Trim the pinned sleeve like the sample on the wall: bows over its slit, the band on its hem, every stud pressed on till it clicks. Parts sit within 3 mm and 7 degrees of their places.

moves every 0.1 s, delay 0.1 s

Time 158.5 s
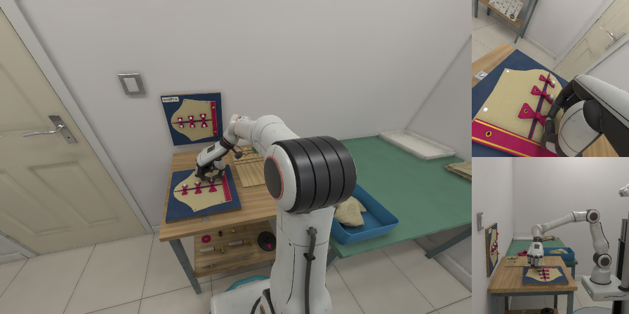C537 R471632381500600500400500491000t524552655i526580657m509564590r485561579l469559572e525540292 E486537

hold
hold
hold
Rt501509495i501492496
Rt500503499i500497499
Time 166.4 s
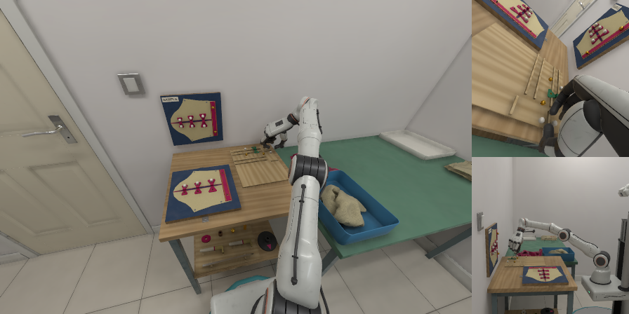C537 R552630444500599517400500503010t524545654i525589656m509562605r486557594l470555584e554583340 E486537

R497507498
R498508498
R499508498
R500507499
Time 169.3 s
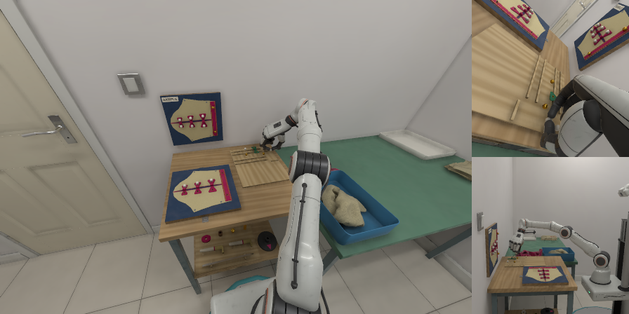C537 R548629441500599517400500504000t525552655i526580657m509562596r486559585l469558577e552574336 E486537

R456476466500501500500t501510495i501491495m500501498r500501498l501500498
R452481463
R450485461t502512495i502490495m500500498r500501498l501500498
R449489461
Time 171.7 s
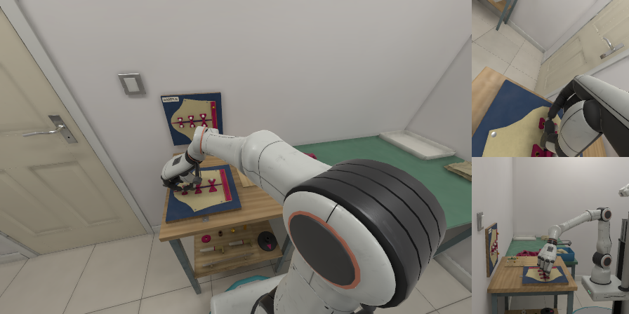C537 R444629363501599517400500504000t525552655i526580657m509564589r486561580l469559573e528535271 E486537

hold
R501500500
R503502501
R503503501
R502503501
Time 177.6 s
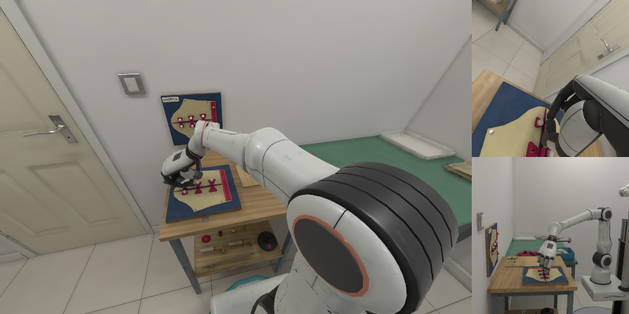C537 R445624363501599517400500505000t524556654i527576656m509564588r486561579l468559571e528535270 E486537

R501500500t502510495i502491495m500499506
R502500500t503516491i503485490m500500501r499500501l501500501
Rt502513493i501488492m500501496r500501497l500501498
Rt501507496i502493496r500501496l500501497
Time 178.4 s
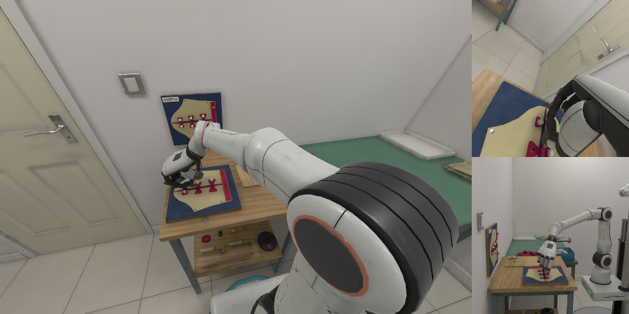C537 R445624363501599517400500505000t524557653i528575655m510564588r486561579l468559571e528535270 E486537

R515481512t500487501i498514501m500495512r500497511l501497510
R526480522500501500500t500488501i498513501m499499510r500498509l502497512
R537483531500502500500t500494501i498507501m499500509
R545486538500503500500m500501507r499500503l501499503
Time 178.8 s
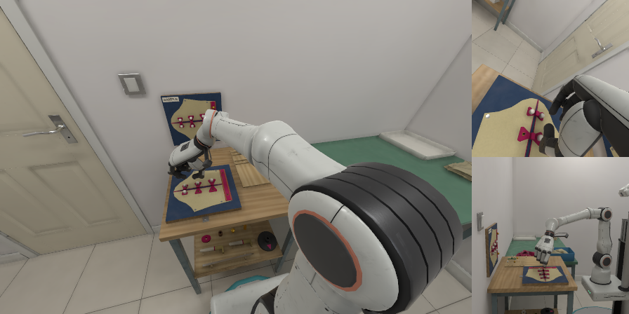C537 R453616371501598517400500506011t524543654i526590657m509561599r486558589l470556583e529535270 E486537

R549490542499503500500t500501501i499499500r499500503l500500501
R549494542499503499500m500501502r500500503
R550497543500504499500r500500502
R551498543501504499500r500499502
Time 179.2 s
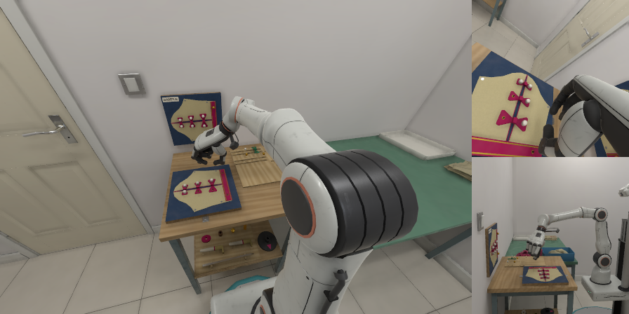C537 R474612388501599516401499510011t524543655i525590657m509562605r486558592l469555585e528536278 E486537

R550500542501504499500t501501500l501500500
R550502543500505499500
R548503542500505499500
R549504542501504499500
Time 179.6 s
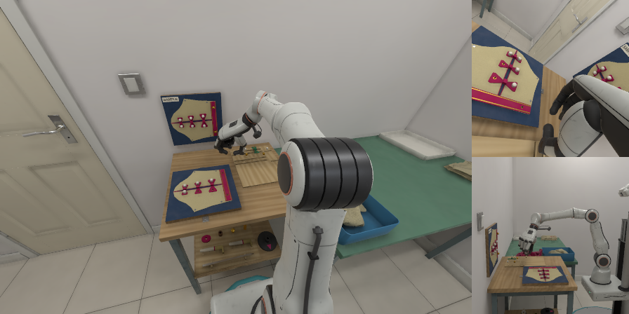C537 R496612407502599516401499517011t524544655i525590657m509562605r486557594l470555585e530539292 E486537

R549506541501504499500
R550507542501504499500
R549509542501504499500
R549511542501504499500
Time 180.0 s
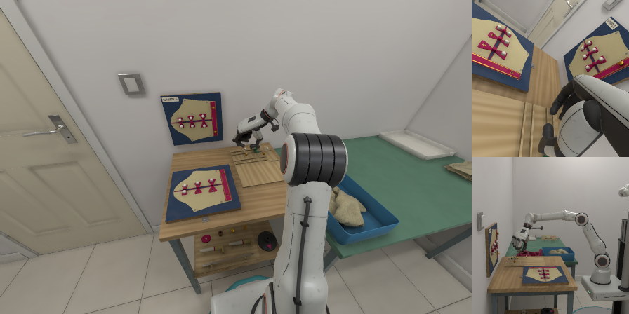C537 R517615426503599516402499522011t525544655i525590657m509562605r486557594l470555585e535547309 E486537

R547513540501504499500
R546515539501503499500
R541517536501503500500
R535519531t500501500
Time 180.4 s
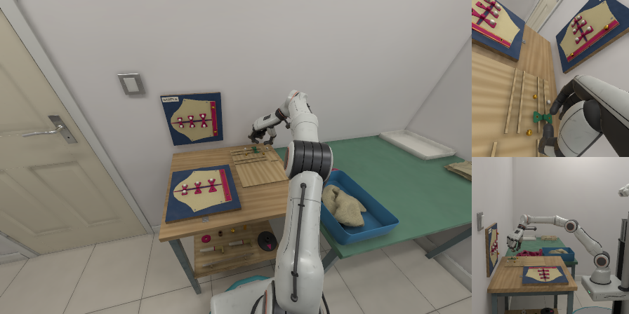C537 R538621444504599515404499527011t525544655i525590657m509562605r486557594l470555585e544562327 E486537

R528518524502502499500
R517515516
R508509509
R503503503
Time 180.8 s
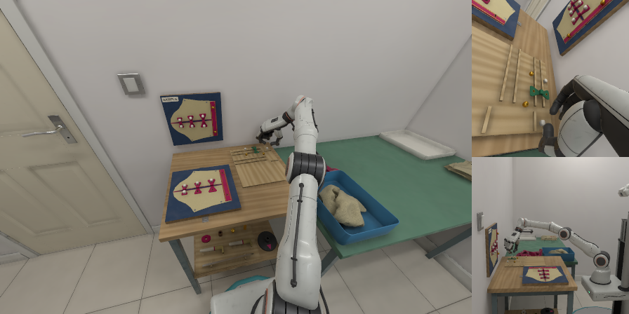C537 R548629453504599516404499529010t525545655i525590657m509562605r486557594l470555585e551579339 E486537

R500499500
hold
hold
hold
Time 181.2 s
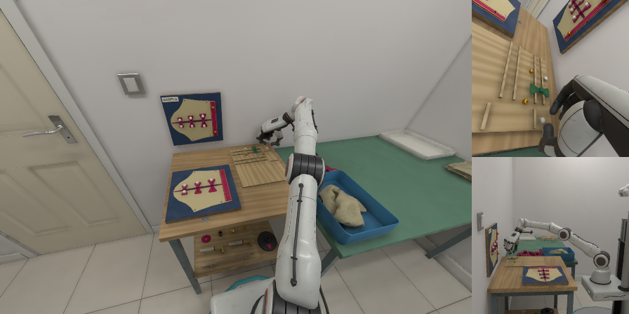C537 R549629454504598517404499529010t525545655i525590657m509562605r486557594l470555585e552581340 E486537

hold
R499498499
hold
hold
R499499499
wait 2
R498502500
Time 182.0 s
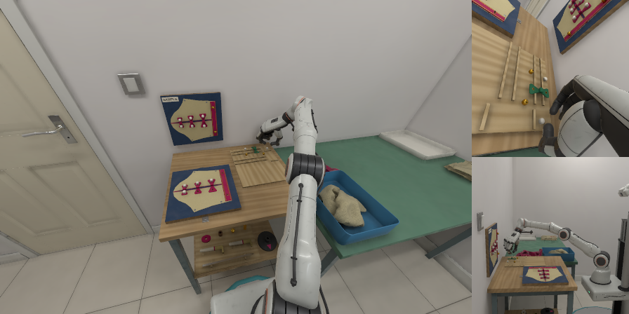C537 R548629454505598517404499529010t525545655i525590657m509562605r486557594l470555585e552581340 E486537

R497505501499500500500
R497507500
R497508500
R498507499
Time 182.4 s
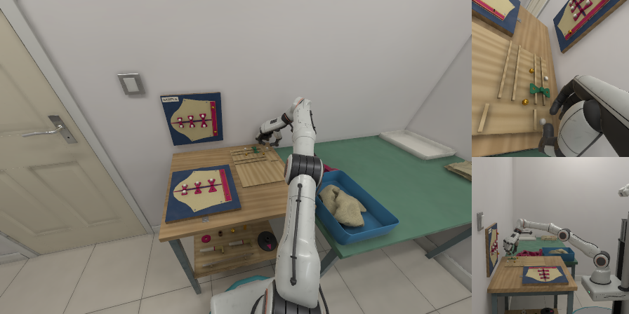C537 R548631454505599516404500529010t525545655i525590657m509562605r486557594l470555585e551582341 E486537

R499508499
R500508499
R500506499
R500503498
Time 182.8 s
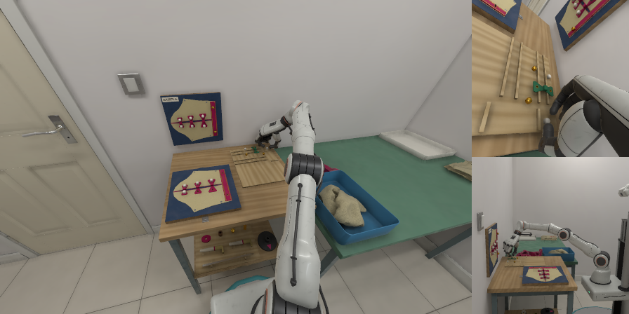C537 R547635454505599516404500529010t525545655i525590657m509562605r486557594l470555585e551581340 E486537

hold
R499499498
Rt501501500i500499500
Rt500504500i500496500
Rt501504500
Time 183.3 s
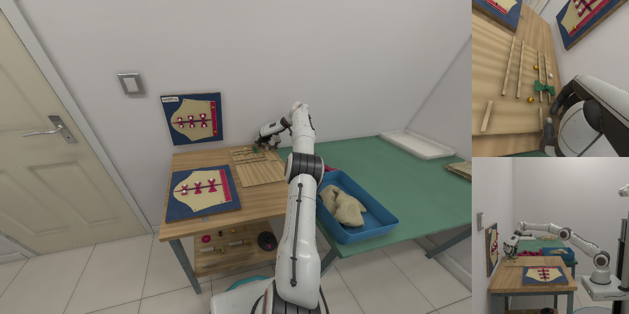C537 R547636454505599516404500529009t524545655i525590657m509562605r486557594l470555585e551580340 E486537

Ri501496500
Rt501502500i501495500
Rt500502500
Rt500503500i500495500
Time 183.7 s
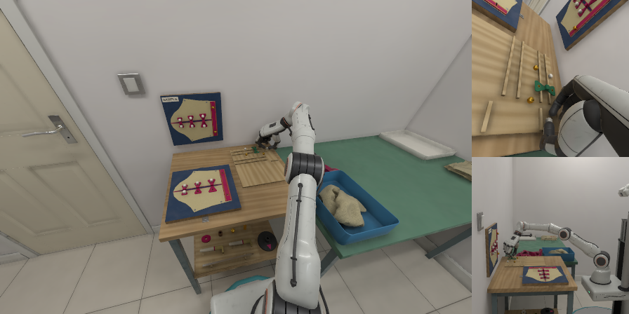C537 R547636454504599516404500529003t524549655i526585657m509562605r486557594l470555585e551580340 E486537

Rt500503500i500495500
Rt500504500i500495500
Rt500501498i500498498
Rt501505497i501495496m500500497r500501497l500501497
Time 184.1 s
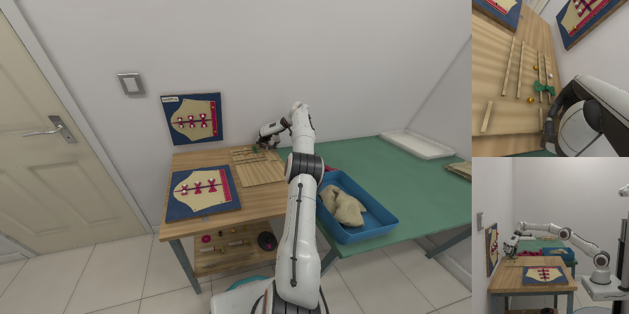C537 R547636454504599516404500529000t524551656i526581658m509562605r486557594l470555585e551580340 E486537

Rt501504497m500499495r500500496l501500496
Rt501503499i501496499m500500495r500500496l501500496
Rm500500496r500501496l500501497
Rt501504498i501496498m500501497
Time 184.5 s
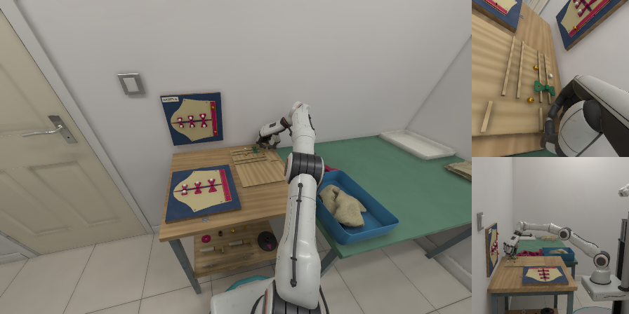C537 R547636454504599516404500529000t524552654i526580656m509562601r486557590l470556581e551580340 E486537

Rt501505498i501495498m500500497r500501497l500501498
hold
hold
Rt501507497i500494497m500500498r500501498l501500499
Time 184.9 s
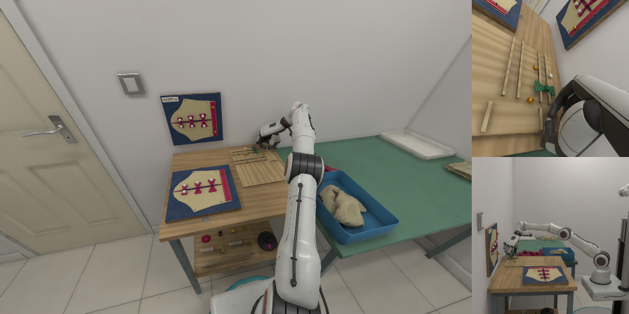C537 R547636454504599516404500529000t524552655i527579657m509562597r486558586l469557578e551580340 E486537

R500496499
R500487500t501508497i501493497m500501498r500501498l500501498
R495479495
R485475484t501510496i501492496m500501498r499501498l500501498
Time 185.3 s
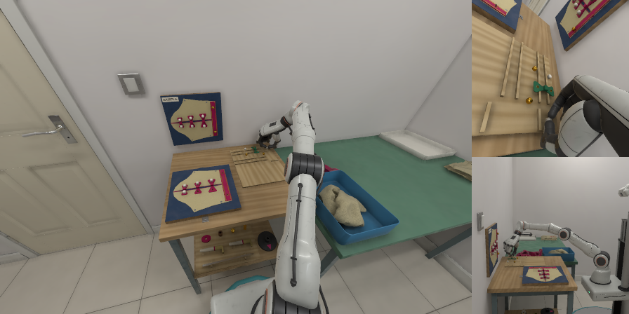C537 R547634454504599516404500529000t524552655i526579657m509562595r486559585l470558577e551581340 E486537

R475473474i502491495m500500498r499501498
R469475468t502511495i502490495m500500498r500501498l501500498
R465479464
R460483460t502512494i502489494m500501498r500501498l500500498
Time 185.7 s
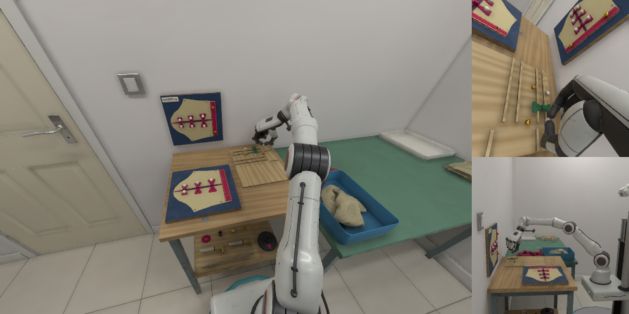C537 R538623445505599516404500529000t524552655i526579657m509563592r486560582l469559575e545564329 E486537

R458486458
R457489456499500500500
R458491457
R457494457m500500498r500501499l500501499
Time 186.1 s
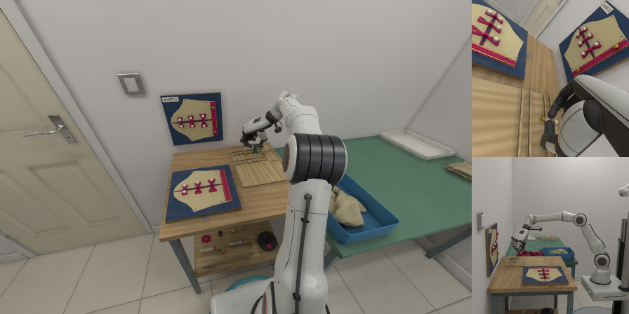C537 R520617427505598517404500530000t524552655i526579657m509564591r486561580l469559573e536547309 E486537

R456496456
R457497456
R457498456
R457500457
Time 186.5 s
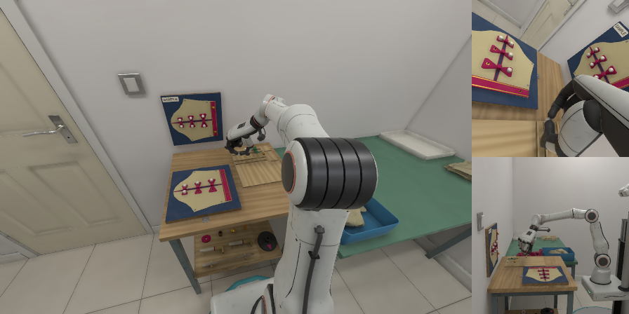C537 R501616407506598516405500530000t524552655i526579657m509564589r486561580l468560572e531539290 E486537

R456502456
R458504457500500501500
R457506456
R458508457
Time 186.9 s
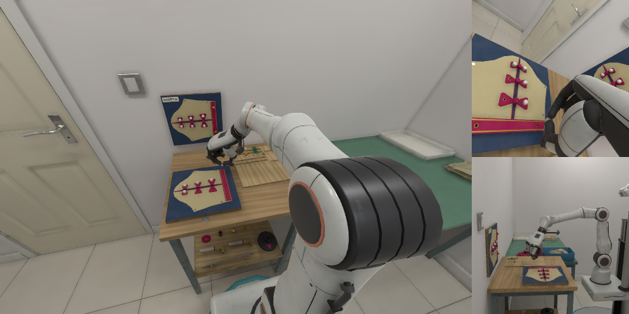C537 R481617388506598517405501530000t524552655i526579657m509564589r486561580l468560572e529536273 E486537

R459511459
R464515463
R471518470
R481518480
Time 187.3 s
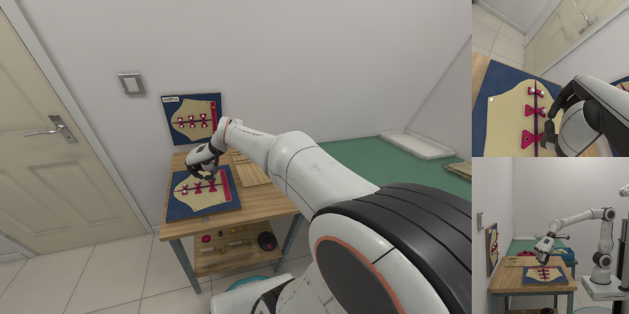C537 R464622371506598517405501530000t524552655i526579657m509564589r486561580l468560572e532535262 E486537

R491514491
R497509497
hold
hold
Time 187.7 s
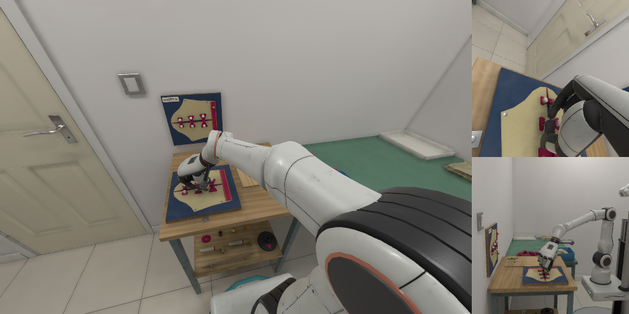C537 R458629365506598516405500530000t524552655i526579657m509564589r486561580l468560572e533535261 E486537

hold
hold
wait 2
R502500501
hold
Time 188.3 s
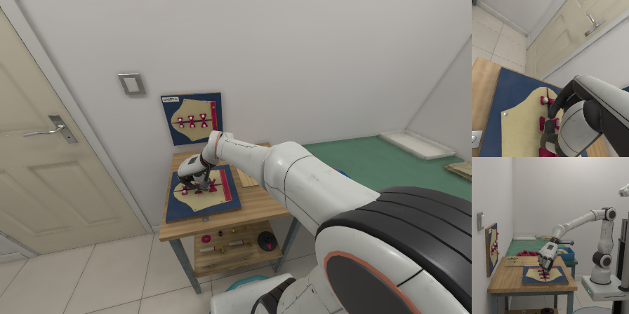C537 R458629365505599516405500530000t524552655i526579657m509564589r486561580l468560572e533535261 E486537

hold
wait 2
R500501500
R500502500
R500503500
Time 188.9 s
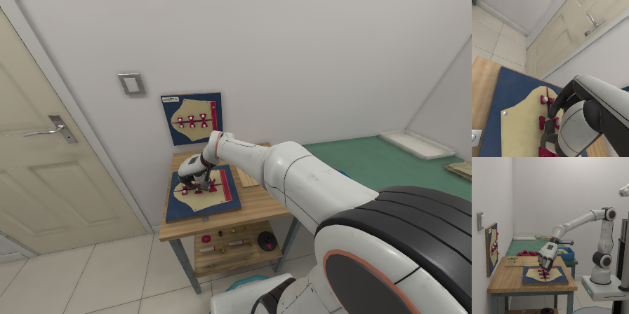C537 R458629365505599516405500530000t524552655i526579657m509564589r486561580l468560572e533535262 E486537

R501503499
R501502499
R501501500
R500501500
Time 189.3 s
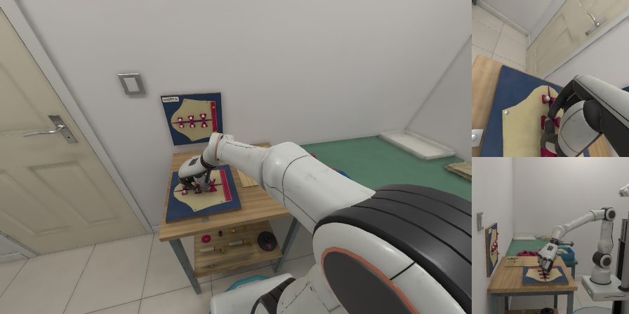C537 R458631365505599516405500530000t524552655i526579657m509564589r486561580l468560572e532535262 E486537

R500502500
R501502499
R501503499
R501503500
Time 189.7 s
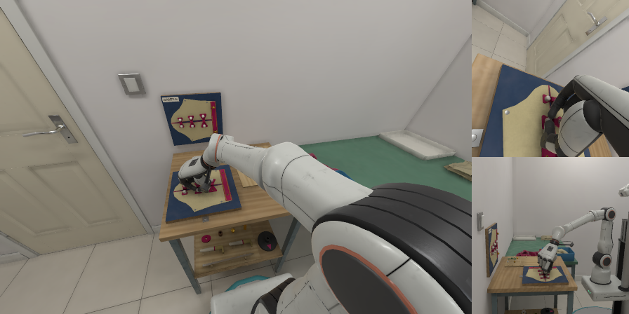C537 R458632365505599516405500530000t524552655i526579657m509564589r486561580l468560572e532535262 E486537

R501499500
hold
hold
hold
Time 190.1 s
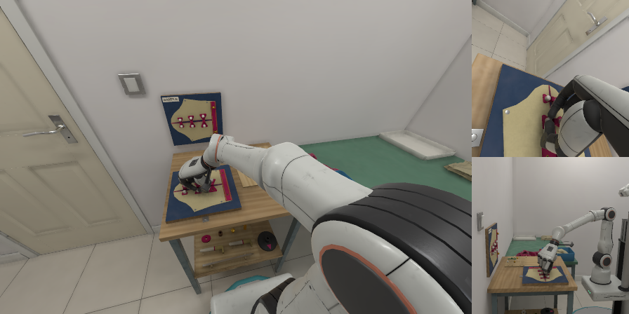C537 R458632365505599516405500530000t524552655i526579657m509564589r486561580l468560572e532535262 E486537

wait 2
Ri502490495
Rt501506497i501495498
R500499499t500499500i499500500
R500497499i499501500
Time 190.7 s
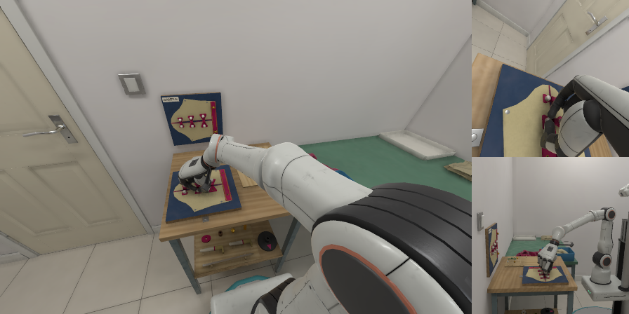C537 R458632365505599516405500530000t524552655i527579657m509564589r486561580l468560572e532535262 E486537

R501495500t500501500i500499500m500499504r500498503l501499503
R501494500t501508496i502492496m500498515r500496512l502496511
R502494499t502515493i503486492m500498510r500497508l502497507
Rt502518491i503483490m500500501r499500500l501500501
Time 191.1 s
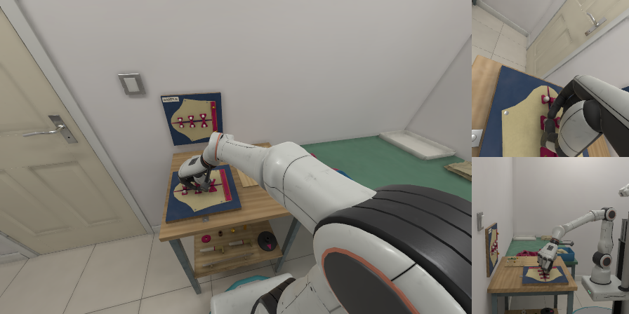C537 R458630365505599516405500530000t525556653i527575655m509562599r486558588l470556579e533535262 E486537

R501497499m500500496r500501496l501501497
R501500500t499498502i499500502m499500507r500499506l500499505
R501503500t499501502i498500502
R501505500t499498501i498501501
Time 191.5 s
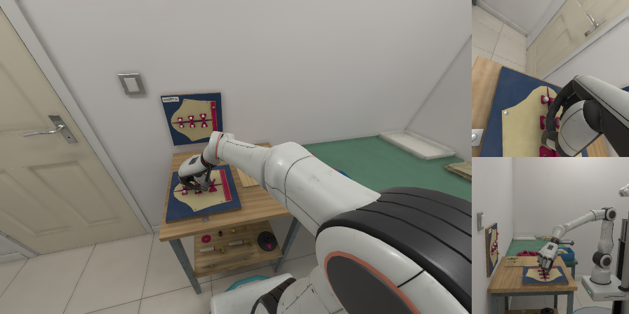C537 R459630365505599516405500530000t525557654i527574656m509561602r486557590l470556582e533535261 E486537

R500505500t500502499i500498499m500501498r500501499l500501499
R501506500m500500496r500500496l501501497
R501508499m500500495r500500496l501501496
R501510499t501504499i500498500r500500497
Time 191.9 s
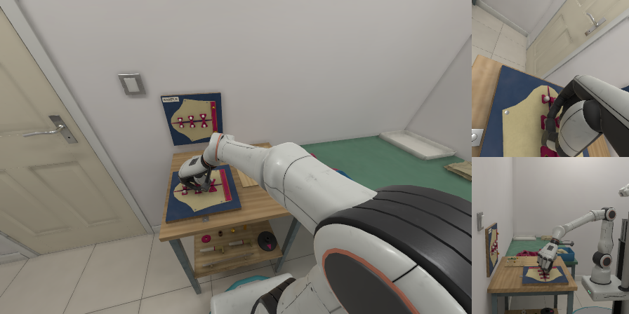C537 R458631365505599517405500530000t524556654i527574655m509562602r486557590l470556582e533535262 E486537

R501512499
R501513500
R501515500
R501517500
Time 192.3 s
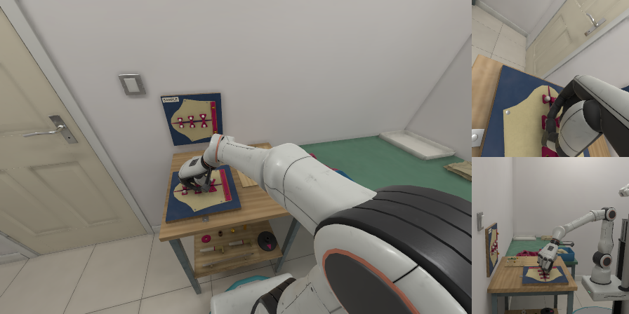C537 R458631365504598517405499530000t524556653i527573654m509562600r486557588l470557580e532535262 E486537

R501519500
R501521500
R501523500
R500500501499500499500
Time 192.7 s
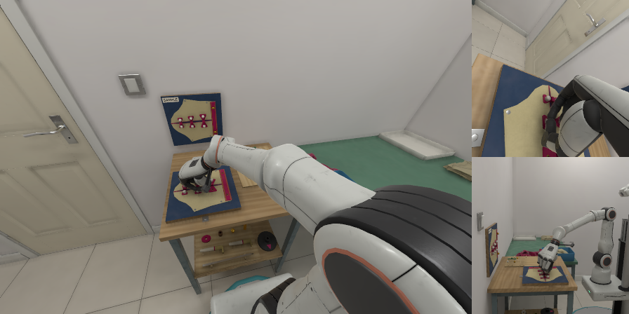C536 R458632365504598517405498530000t524555652i527573652m509562600r486557588l470557580e532535262 E486537

hold
Rm500500501r500500501l500500501
Rt501504499i501497500
R501504500m500501500r500501500l501500500
Rt501505499i501496499m500501499r500501498l500500499
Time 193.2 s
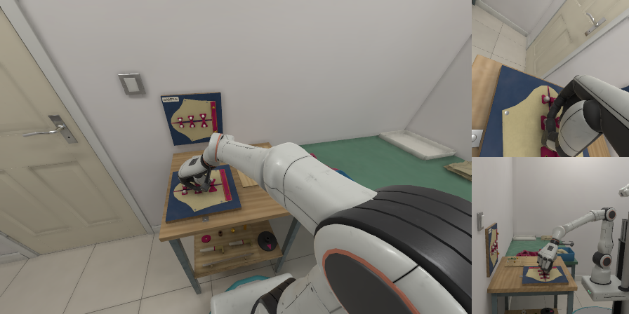C537 R458631365505598517405499530000t524557654i527573655m509562600r486557589l470557581e533535262 E486537

R502499499t501506498m500500498
R502485499i500495498l500500499
R501475499t501506497m500500498r499500499l501500499
R501481500t501507497i501494497r499500499l501500499
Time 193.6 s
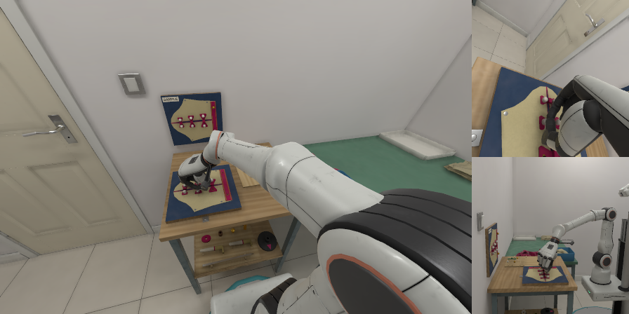C537 R459627365505598517405499530000t524557654i527573656m509562598r486558587l470557579e533535261 E486537

R501495500499500499500t501508497i501493497r500501498l500500499
Rt501508496i501493496m500500499l500501499
Rt501509496i501492496m500500498l500501499
Rt502510495i502491495r500500499l501500499
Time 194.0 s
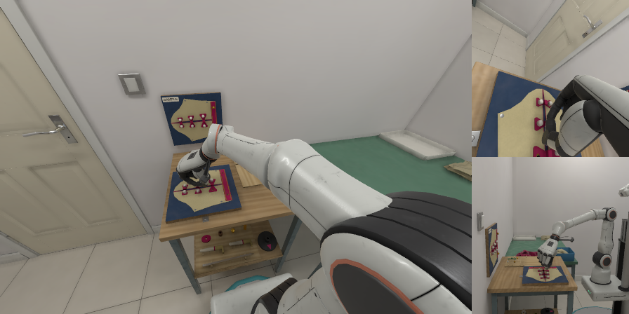C537 R459624365505599516405500530000t524558654i527573656m509562596r486559586l469557578e533536260 E486537

Rt502508496i502493496m500500497r499500497l500501498
R502494502t502504497i501497497m500500499r500500498l500500498
R505485505t500496499i499506500m500500503r500499503l500499502
R513480515500499501500t500489501i499514501m500500509r500499507l501498505
R523479528499498501500t500488502i498514502m500501506r500499505l500499504
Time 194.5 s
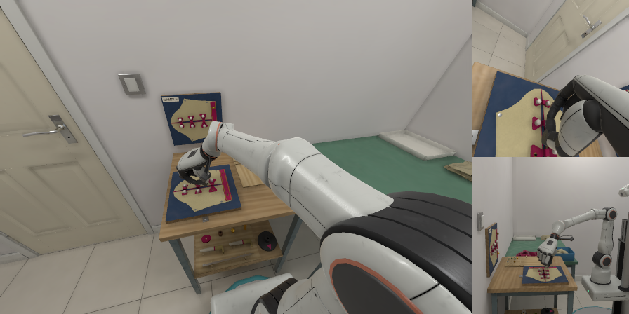C537 R460621366506599516405500530000t524557653i527575655m509562595r486558584l469557577e533535260 E486537

R532485540497496500500t500492501i498509501m500501505r500500503l500500502
R538491547496495500500m500499504r500500503l501500502
R541497551496495501500m500500502l501500502
R542500552496495501500m500499502r500500503l501500502
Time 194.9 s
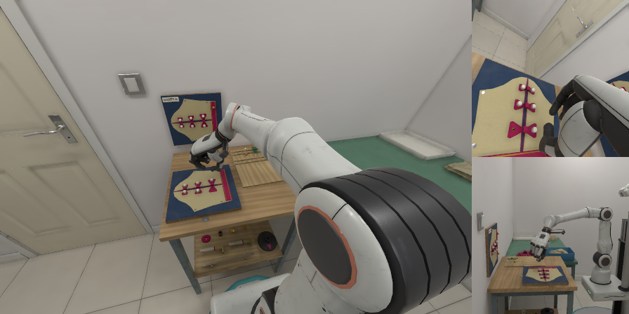C537 R472614382503599513403500524009t524545655i525589657m509562604r486558591l469556581e529535271 E486537

R542504551496495500500t500501500l500500502
R542507552497494500500
R540509550497494500500
R539511549497495500500l501499501
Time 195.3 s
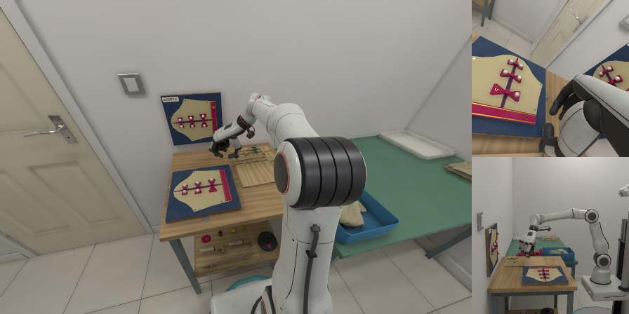C537 R489615404500600508401499516008t524546654i525589657m509561605r486558593l469556584e529541296 E486537

R536513545497495500500
R534514541497496499500
R531514538498497499500
R525514532499497500500
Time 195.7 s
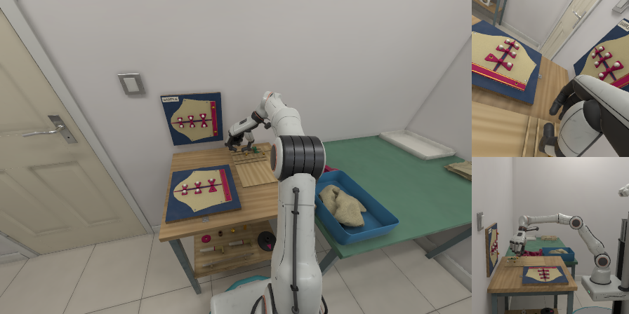C537 R505620424499600502400499508008t524546654i525589657m509561606r486558594l470555585e534556322 E486537

R522516527499497500500
R517515522499498499500
R512513515
R505508508
